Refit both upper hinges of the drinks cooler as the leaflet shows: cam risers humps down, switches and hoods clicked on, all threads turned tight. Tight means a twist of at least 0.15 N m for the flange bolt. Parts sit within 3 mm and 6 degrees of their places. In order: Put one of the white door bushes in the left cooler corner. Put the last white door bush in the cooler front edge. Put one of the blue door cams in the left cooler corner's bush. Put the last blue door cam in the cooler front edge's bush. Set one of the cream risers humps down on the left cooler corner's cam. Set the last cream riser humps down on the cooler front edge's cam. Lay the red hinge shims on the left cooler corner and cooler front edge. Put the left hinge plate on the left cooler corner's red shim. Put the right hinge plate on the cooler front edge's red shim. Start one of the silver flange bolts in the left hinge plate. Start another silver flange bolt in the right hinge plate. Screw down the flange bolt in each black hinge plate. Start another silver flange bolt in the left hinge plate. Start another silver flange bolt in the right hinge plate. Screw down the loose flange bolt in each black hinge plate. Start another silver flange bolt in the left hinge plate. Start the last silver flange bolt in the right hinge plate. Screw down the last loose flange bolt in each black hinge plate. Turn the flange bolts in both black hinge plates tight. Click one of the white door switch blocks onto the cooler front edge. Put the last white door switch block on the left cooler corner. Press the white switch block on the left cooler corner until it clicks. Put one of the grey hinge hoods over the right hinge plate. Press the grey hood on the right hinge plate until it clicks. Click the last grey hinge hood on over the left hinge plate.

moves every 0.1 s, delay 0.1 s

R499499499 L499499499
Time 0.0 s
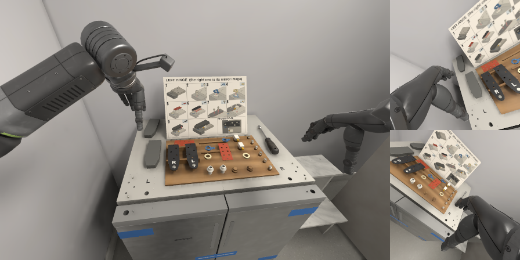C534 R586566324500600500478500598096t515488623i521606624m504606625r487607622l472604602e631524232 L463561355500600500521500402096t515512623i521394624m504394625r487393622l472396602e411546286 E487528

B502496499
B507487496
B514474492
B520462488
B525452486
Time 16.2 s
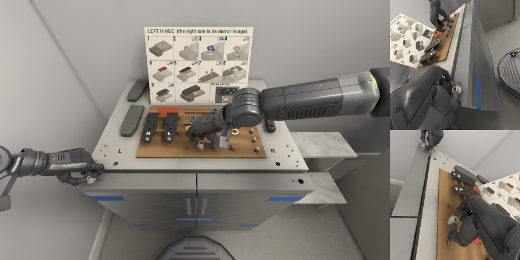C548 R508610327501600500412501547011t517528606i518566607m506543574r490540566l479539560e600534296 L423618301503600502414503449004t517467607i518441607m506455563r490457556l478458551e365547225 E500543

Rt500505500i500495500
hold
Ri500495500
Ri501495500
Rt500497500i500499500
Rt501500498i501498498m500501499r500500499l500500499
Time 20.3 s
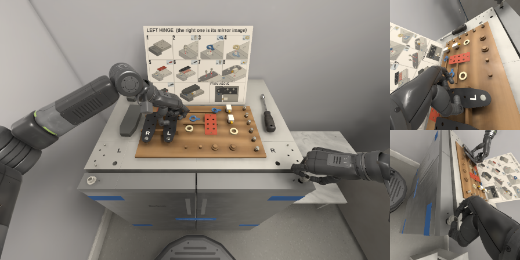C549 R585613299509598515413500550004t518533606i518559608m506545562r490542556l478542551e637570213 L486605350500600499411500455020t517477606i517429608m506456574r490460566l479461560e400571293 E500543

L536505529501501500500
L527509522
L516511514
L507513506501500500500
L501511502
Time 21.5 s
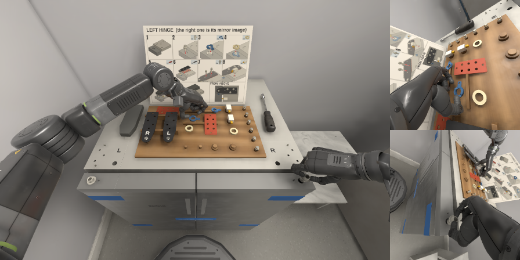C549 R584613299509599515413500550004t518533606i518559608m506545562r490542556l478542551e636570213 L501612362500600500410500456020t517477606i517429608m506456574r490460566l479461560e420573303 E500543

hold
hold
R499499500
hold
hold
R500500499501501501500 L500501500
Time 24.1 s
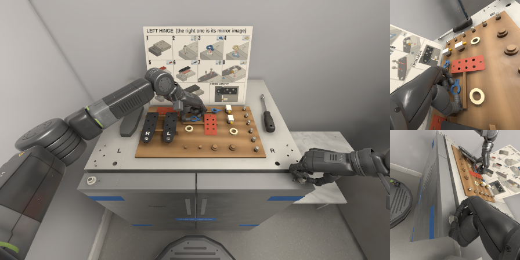C549 R585617300497600502414496551004t518533606i518559608m506545562r490542556l478542551e638566218 L501616362500600500410500457014t517473607i518433608m506456574r490460566l479461560e421575303 E500543

Lt499499499i500503499m500500499r500500498l500500499
Lt500498498m500500497r500500497l500500497
Lt500496499i500504499
Lm500500497r500500497l501500497
Lm500500497r500500497
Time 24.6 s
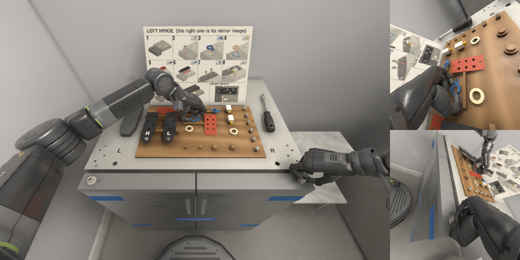C549 R585617300497600502414496551004t517533606i518559608m506545562r489543556l478542551e638566218 L501616362500600500410500457014t517474606i517434607m506456571r490460564l479461557e421575303 E500543

Lm500500497l500499498
Lr500499498
hold
hold
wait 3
R498503499501500501500 L499493500
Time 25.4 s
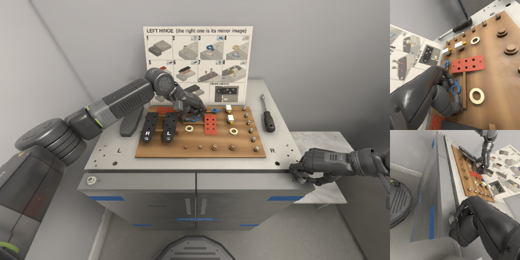C549 R585617300497600502414496551004t517533606i518559608m506545562r489543556l478542551e638566218 L501616362500600500410499457014t517474607i517434608m506456568r490459560l478460555e421575303 E500543

R498507498502500501500t500503499i501494497 L498486499
R498506498502500501500t500501500i500498499 L494476495501499500500t500495498i501505498m500500499r500499499l500500499
Rt500499500i500501500 L487472489502499500500
Rt500499500 L474477479t500494498i501506498m500499498r500499498l500499498
R499497499t500498500i500502500 L462486469502500500500e456495480
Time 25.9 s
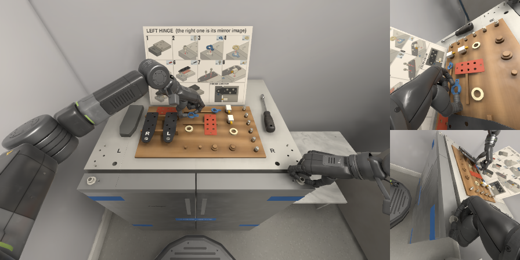C549 R584620300496600504414494551005t517532606i518560608m506545562r489543556l478542551e637567217 L497607360499600501410500456014t517473607i517434608m506456567r490458560l478460554e417572302 E500543

R499493499t500497500i500502499 L454494463502499501500t500493497i501507497m500500497r500499498l501499498e449497473
R499487499 L452498461e450498468
R498479500t500499500i499502500m500499502r500499501l500499501 L453500462501499501500m500500497r499499498l500499498e454499465
R497472503m500499506r500499504l500500503 L454499463501499501500e456496461
R494466505i500501500l500499504 L454499462501499501500
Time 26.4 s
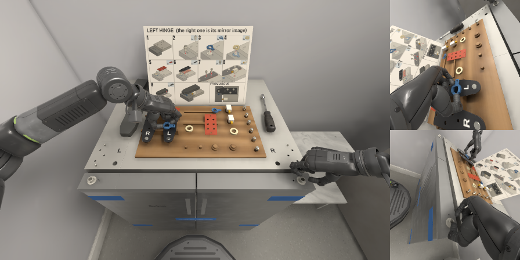C549 R584614300496600504414494551009t517530606i518563608m506545563r490542557l478542551e638568217 L475604342498600505411500455014t517473607i517434608m506456563r490457557l478458551e394570288 E500543

R493463506m500500506r500499507l501498506 L453499462501500501500
R492467506m500500506 L453500462501500501500
R493474506r500499505l501499502 L452500463502499501500
R495485504m500499503l500500502 L453500462
R497494502t501500500m500500502 L454499463501499501500
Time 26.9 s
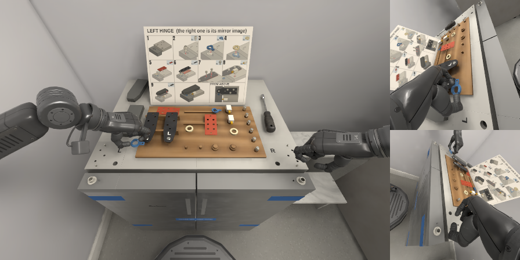C549 R581599303496600504414494551009t517530606i518564607m506544573r490540565l478540558e639563222 L452605323496600508411500454014t517473607i517434608m506455563r490457556l478458551e374566264 E500543

R499499501 L454500463501499501500
L454501464502499501500
Rl501499501 L456504465502499501500
L460509468
L470516477500499501500
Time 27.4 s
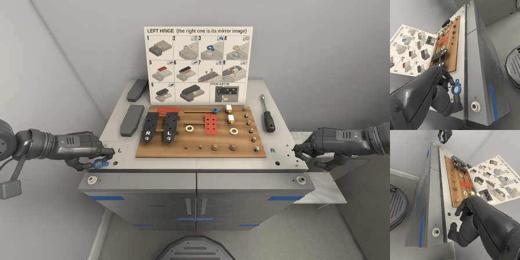C548 R581598304496600504414494551009t518530606i518564607m506544574r490540566l479539560e639562224 L427606304494599512412501452014t517473607i517434608m506455563r490457556l478458551e365548226 E500543

L481520486500500501500
L491520494500500501500
L497516499
L500510501
hold
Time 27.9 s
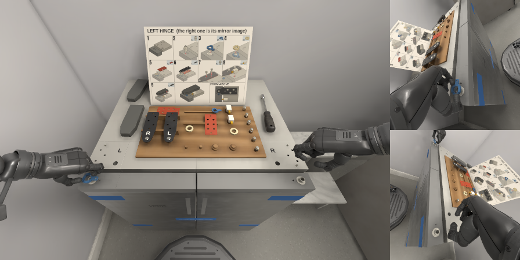C548 R581598304496600504414494551009t518530606i518564607m506544574r490540566l479539560e639562224 L422615300493599512412500452014t517473607i517434608m506455563r490457556l478458551e365545221 E500543

hold
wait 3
R500500502 L501500502
hold
hold
hold
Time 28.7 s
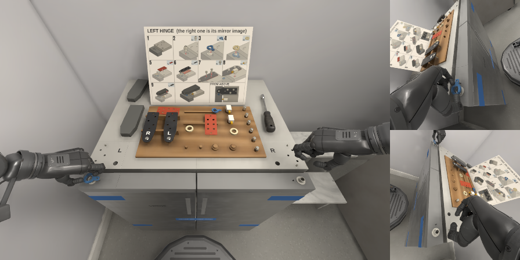C548 R581598304496600504414494551009t518530606i518564607m506544574r490540566l479539560e639562224 L422615301493599512412500452014t517473607i517434608m506455563r490457556l478458551e365545222 E500543

hold
R501500501
hold
R501501501500501500500
R501501501499503501500
R502501502499504501500e499506499
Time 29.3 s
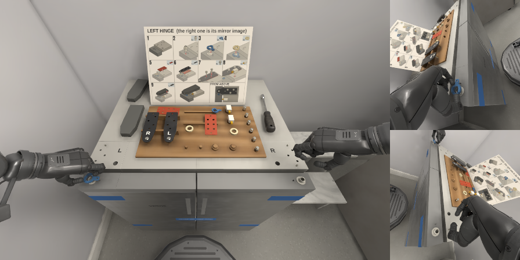C548 R581599304496600504415494552009t518530606i518564607m506544574r490540566l479539560e639562224 L422615301493599512412500452014t517473607i517434608m506455563r490457556l478458551e365545222 E500543

R502501503498504501500e499507502
R502501503498505501500
R501501503498506501500e498510502
R501502504498506501500e498513502 L500499501
R500502505497506502500e498513504
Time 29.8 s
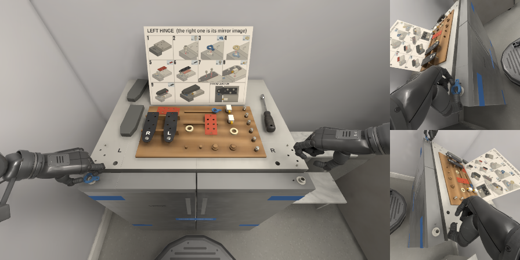C548 R582599305494600501420494560009t518530606i518564607m506544574r490540566l479539560e639567224 L422615301493599512412500452014t517473607i517434608m506455563r490457556l478458551e365545222 E500543

R499503506497507502500e497513507
R497502508497508502500e497514508
R495502508497508502500e497515508
R494501509497507502500e497514510
R492501510497507502500e496515514
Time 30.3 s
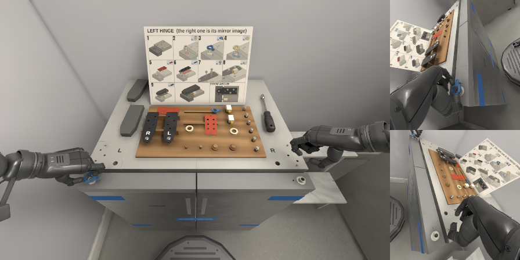C548 R581601308490599497428495569009t518530606i518564607m506544574r490540566l479539560e638572227 L422615301493599512412500452014t517473607i517434608m506455563r490457556l478458551e365545222 E500543

R490500512497507502500e495514517
R488499513497506502500e495513518
R487498514497506502500e495511521
R485497515498506502500e494510523
R484495515498506501500
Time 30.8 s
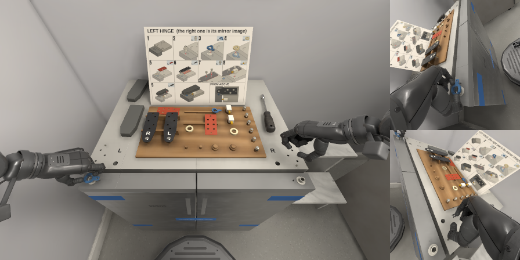C549 R575600314486599493437497577009t518530606i518564607m506544574r490540566l479539560e635578236 L422615301493599512412500452014t517473607i517434608m506455563r490457556l478458551e365545222 E500543

R483494515499505500500
R483493515499505499500e493502527
R483491516499504499500e494498527
R483490515500504498500e494495527
R483490515500504498500e493494527
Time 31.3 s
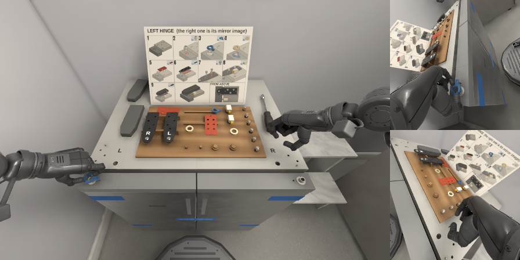C549 R565597322487599492444499583009t518530606i518564607m506544574r490540566l479539560e631580252 L422615301493599512412500452014t517473607i517434608m506455563r490457556l478458551e365545222 E500543

R483489514501505497500e493492526
R485488513501505497500e494489524
R486488512502504496500e494488523
R488488511502504496500e494487521
R490488510502504496500e494487519
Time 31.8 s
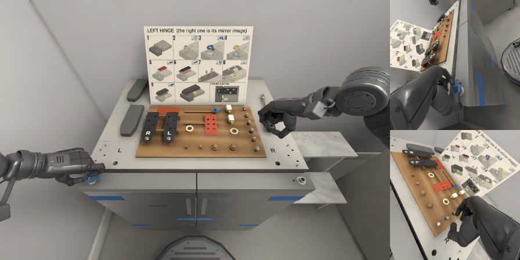C549 R558591329493600495451501587009t518530606i518564607m506544574r490540566l479539560e628575264 L422615301493599512412500452014t517473607i517434608m506455563r490457556l478458551e365545222 E500543

R491489509502504497500e495487516
R493490508502504497500e495487514
R494490507502503497500e496488512
R495491506502503497500e497489510
R496493505502502497500e498491508
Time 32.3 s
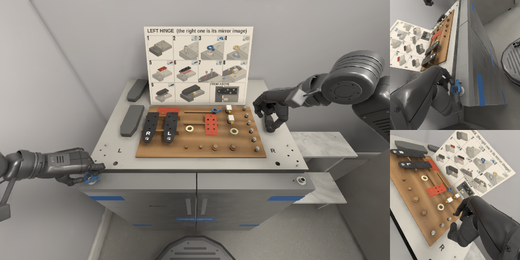C549 R555587333497600498456501590009t518530606i518564607m506544574r490540566l479539560e626570270 L422615301493599512412500452014t517473607i517434608m506455563r490457556l478458551e365545222 E500543

R497495503502502498500e498493506
R499496502
R500497501
hold
hold
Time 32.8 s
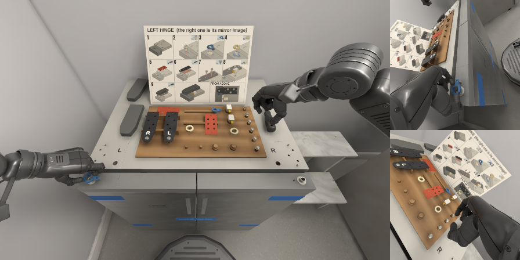C549 R554584334500600500458500591009t518530606i518564607m506544574r490540566l479539560e625567273 L422615300493599512412500452014t517473607i517434608m506455563r490457556l478458551e365545222 E500543

hold
hold
hold
R501500499
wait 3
L501500500501500500500
L500502500503501499500
L500503499504501499500
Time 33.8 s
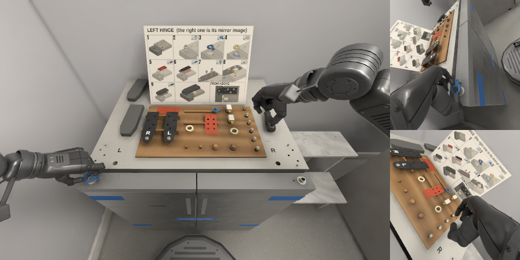C549 R554585334500600500458500591009t518530606i518564607m506544574r490540566l479539560e625567273 L423615301493599513412500452014t517473607i517434608m506455563r490457556l478458551e365545222 E500543

L499503500
L500503500
L500503501499500499500
L500502502496500498500
L500503501491500496500
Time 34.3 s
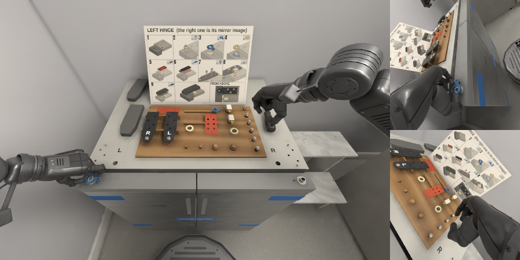C549 R554585334500600500458500591009t518530606i518564607m506544574r490540566l479539560e625567273 L422617301496599514412503453014t517473607i517434608m506455563r490457556l478458551e365545222 E500543

L500503501490500495500
L500504500493500496500
L500503500
L501502499
hold
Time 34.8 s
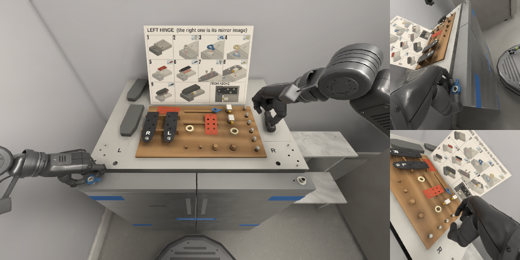C549 R554585334500600500458500591009t518530606i518564607m506544574r490540566l479539560e625567272 L422619301501600504412503452014t517473607i517434608m506455563r490457556l478458551e365548225 E500543

hold
hold
hold
hold
L501499499
hold
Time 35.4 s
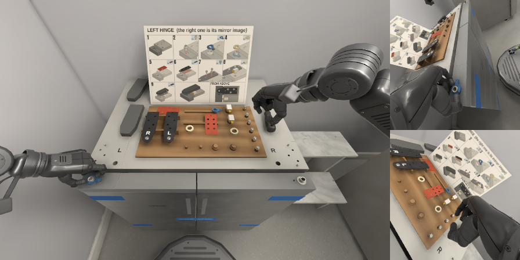C549 R554585334500600500458500591009t518530606i518564607m506544574r490540566l479539560e625567273 L422619301501600504412503452014t517473607i517434608m506455563r490457556l478458551e365548225 E500543

L501499499
L501499499
hold
Rt500499500i500501500
R498501503500501500500t499493501i499507500 L501499500500501500500
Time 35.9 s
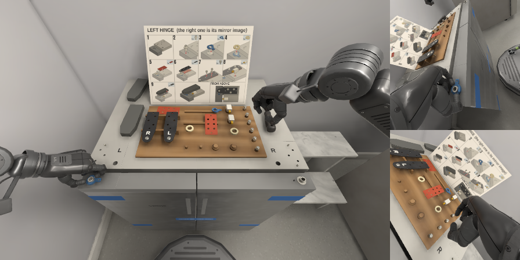C549 R554585334500600500458500591009t518530606i518564607m506544574r490540566l479539560e625567273 L422619300501600504412503452014t517473607i517434608m506455563r490457556l478458551e365547225 E500543

R494504508499502500500t499493500i499508500 L501500500t499494498
R488508516497504501500t499494500i499506500 L501500500500501500500t500497499i501503499
R482511524496506502500 Lt500501500i500499500
R476516533495507502500
R471520539495509502500 Lt501500500i500499500
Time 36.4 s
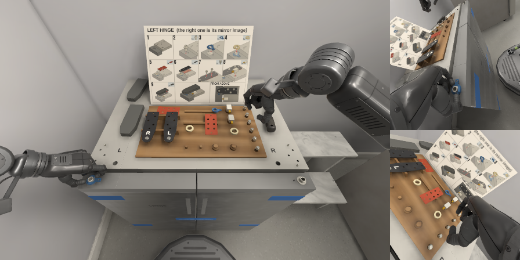C549 R547589343498600495465504594020t517522607i517571608m506544574r490540566l479539560e617570282 L423619300501600504412503453015t517474607i517434608m506455563r490457556l478458551e365548225 E500543

R468522543494510503500 L500494500500501500500t500501500
R466522544494510504500 L500487500500502500500t500503500i500498500
R468523543495510504500 L502477501501505500500t499505500i499495500m500500501
R470523541496510504500 L505469502500509500500t499503500m500501505r500502504l500500503
R476522533496509503500e465502518 L518469510499514500500m500501506r500501504l501502505
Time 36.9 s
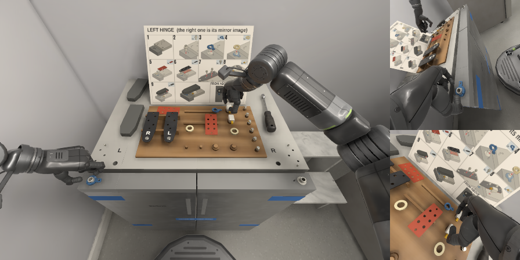C549 R530601364490598485481513597020t517522607i517571608m506544574r490540566l479539560e596574297 L423612301501600504409503460021t517478607i517429608m506456564r490458557l478458551e365547225 E500543

R481520525497507503500 L534476520499518500500m500500507r501503504l501503505
R490518516 L546486528499520500500m500500506r500501505l501502504e507535566
R496516508500502501500 L550493531500520501500m500500505r500501505l500500503e515532572
R500509502 L552497531500520501500r500499503l500500503e523527573
L552499530500520500500m500500502r500500502
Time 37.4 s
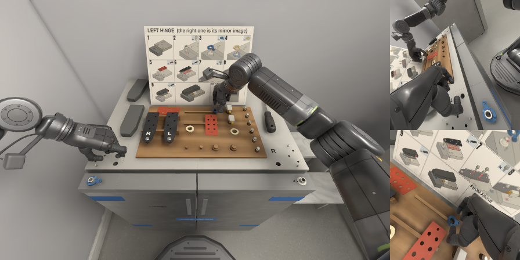C549 R524610372487597482487516598020t517522607i517571608m506544574r490540566l479539560e588576300 L444606314502600502400502492021t516478607i517428608m506456573r490460565l478460558e370563255 E500543

R501499498 L551499530500519500500
L551499530500519501500r500500501
L551499530500520501500r500500501
L552499531500520501500
L551498530500520500500e557500551
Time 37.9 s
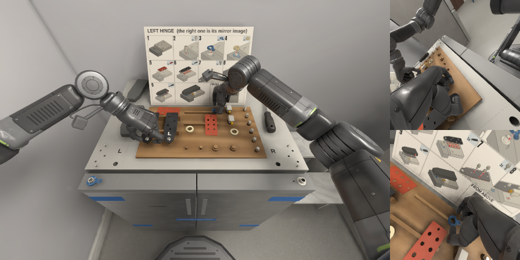C549 R524611372487598483487516598020t517522607i517571608m506544574r490540566l479539560e588576300 L467606328501600501403501523021t516478607i517428608m506456574r490460566l478461559e387570281 E500543

L551498530500520500500e561496546
L549500529500519501500e564494540
L547502528500518501500
L540504524501515501500
L531507518501512500500
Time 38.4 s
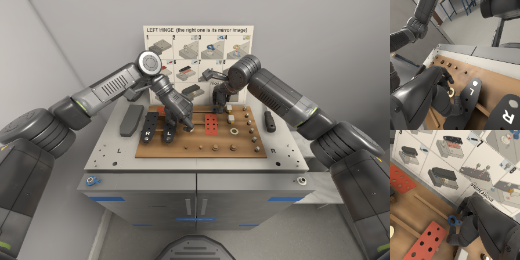C549 R524610371487598483487516598020t517522607i517571608m506544574r490540566l479539560e587576299 L493606344500600499417501556021t516478607i517428608m506456574r490460566l478461559e424568305 E500543

L518510510501508500500
L508512504
L501510500
hold
hold
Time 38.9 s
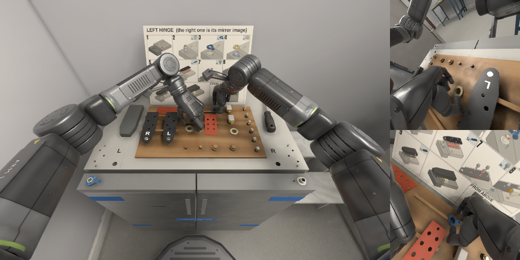C549 R524610371487598483487516598020t517522607i517571608m506544574r490540566l479539560e588576300 L498611347500600500421500562021t516478607i517428608m506456574r490460566l478461559e432569306 E500543

hold
hold
hold
L499499499
R499498499
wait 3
R499500499
R499502499500499500500 L499501499
R499504499 L499503499
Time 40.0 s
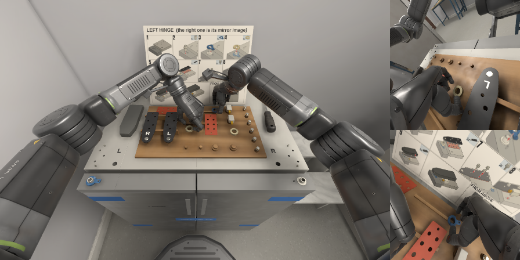C549 R524610371486598483487516598020t517522607i517571608m506544574r490540566l479539560e587576300 L498611347500600500421500561021t516478607i517428608m506456574r490460566l478461559e432569306 E500543

R500504499 L499504499
R500504499 L500504499
R500504499 L500504499
R500504499 L500504499
hold
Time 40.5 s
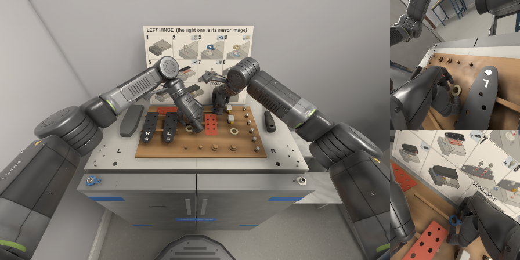C549 R524612371487598482486516598020t517522607i517571608m506544574r490540566l479539560e587577299 L498613347500600500421500561021t516478607i517428608m506456574r490460566l478461559e432570306 E500543

hold
hold
Rt501505500i501495500 Lt501495500i501505500
hold
Li501506500
Rt500502500i500495500 Li500505500
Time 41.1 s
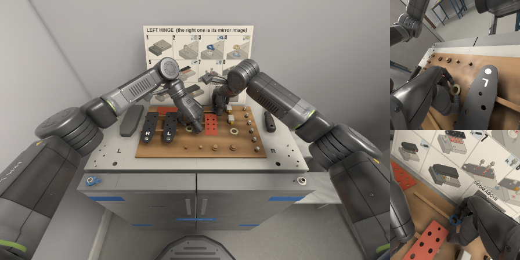C549 R524613371487598482486516598015t517525607i517568608m506544574r490540566l479539560e587578299 L498614347500600500421500561016t517475607i517432608m506456574r490460566l478461559e432570306 E500543

Ri500495500 Lt500503499i500501499
Rt499499499i500499499 Lt500500499i501503498m500500499r500500499
Rt500502498i501497498m500500498r500500498l500501498 Lt500498498i501503498m500500497r500500497l501500498
Rt500504498i501496498m500500497r500500497l501500497 Lt500496499i500505499
Rt501506498i501494498m500500497 Lt500496499m500500497r500500497l501500497
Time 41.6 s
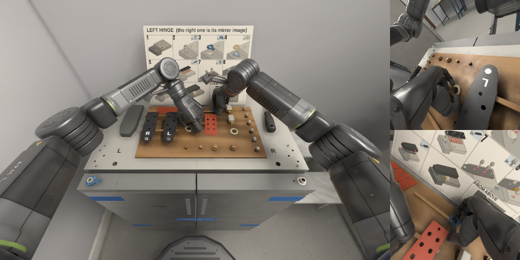C549 R524613371487598482486516598014t517526606i518566607m506544574r490540566l479539559e587577299 L498614347500600500421500561015t517475606i518435607m506456573r490460565l478461559e432570306 E500543

Rt500506498i501493498m500500497r500500497l501501497 Lt499498499i500503499m500500497r500500497
Rm500500497r500500497l501501497 Lt500499499m500500497l500500498
Ri501492497m500500497 Li501504498m500500497r500499498l500499498
Rm500500497r500500497l500500498 Lr500499498
hold
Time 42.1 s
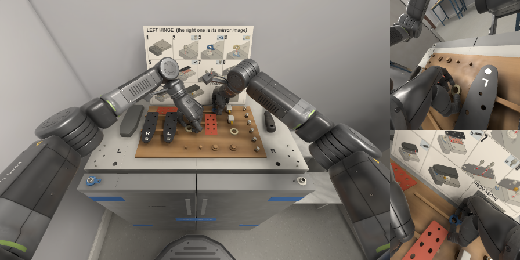C549 R524613371487598482486516598013t518526607i518566608m506544569r490540561l479540555e587577299 L498614347500600500421500561014t518474606i517434608m506456568r490460561l479460555e432570306 E500543

Rm500500497r500501497l500500498
hold
Rm500500497r500501498l500501498
hold
hold
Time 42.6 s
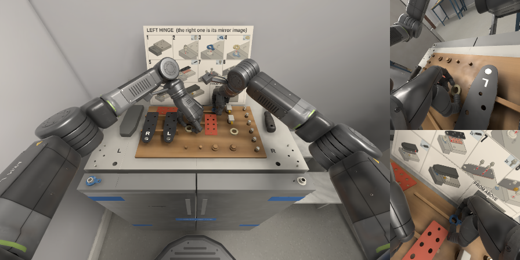C549 R524613371487598482486516598013t518526607i517566608m506544564r490541557l478541551e587577299 L498614347500600500421500561014t518474606i518435608m506456567r490459560l479460554e432570306 E500543

Rm500501499r500501499l500501499
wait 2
Rr500502499 Li500502500
Lt499500500i500501500
Lt500501500i500499500
Lt500502500i500498500
Lt500503500i500497500
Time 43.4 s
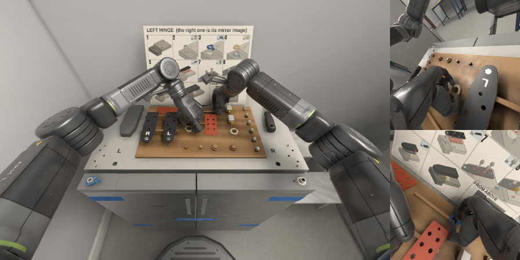C549 R524613371487598482486516598014t518526607i517566608m506545563r490543556l478542551e587577299 L498614347500600500421500561014t517475607i518435608m506456567r490459560l479460554e432570306 E500543

Li499495500m500500503r500500502l500500502
Lm500500505r500500503l500501504
Lt499501500r500499503
Lr500500502
Lr500500502
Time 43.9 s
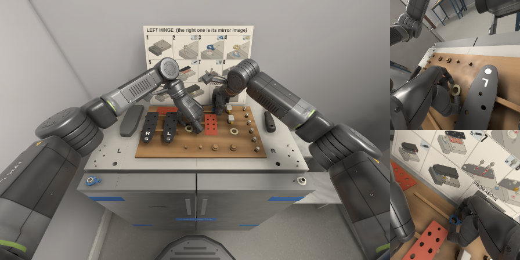C549 R524613371487598482486516598014t518526607i517566608m506545563r490543556l478542551e587577299 L498614347500600500421500561020t517478606i517429608m506456571r490459562l479461557e432570306 E500543

hold
L500496499r500501501
L500494499
L500493499m500500501
L499494498r500500501l500500501
L499494498m500500502
